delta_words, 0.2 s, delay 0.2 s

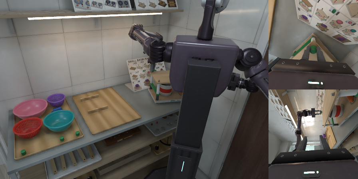R 592 509 1126, -87 -2 50, -1 100 3, 44. L 176 601 1482, -1 100 0, 59 0 80, 23. Base. Camera 823, 1 48 88, 100 -2 0

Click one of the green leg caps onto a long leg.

R right 0 L down 6 close 23 B500500500
